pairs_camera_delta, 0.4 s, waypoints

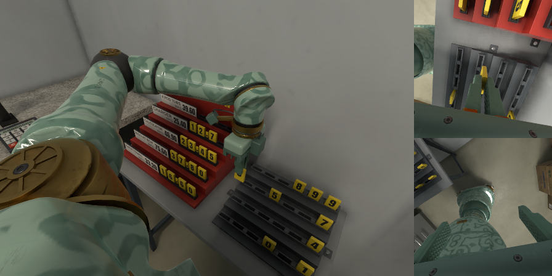R 286 147 16, 0 78 62, 56 52 -65, 110. L 89 78 532, 0 79 62, 63 -48 61, 7. Base. Head 56 38. Camera 552, 0 -78 -62

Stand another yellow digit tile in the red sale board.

R: position x=+0 y=+0 z=+0 | L: position x=-33 y=-117 z=+58 rotation rx=+0.3 ry=-0.2 rz=+0.1 grip=-7 | base forward=+0 left=+0 turn_left=+0.0 | head pan=-0.1 tilt=+0.0
